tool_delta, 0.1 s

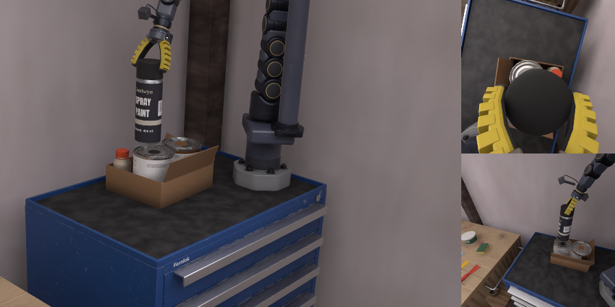R -178 326 1671, -21 91 -36, -86 0 51, 62. Camera 670, 2 31 95, 100 -7 0

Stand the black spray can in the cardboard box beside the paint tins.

R470526488500500498490
